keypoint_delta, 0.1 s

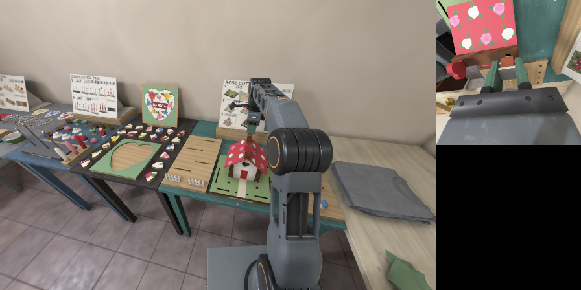R 155 387 556, -1 100 0, 22 0 98, 26. Base. Camera 630, 0 66 75, 100 0 0

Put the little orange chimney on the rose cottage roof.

R500506500503501510499501490 B500500500
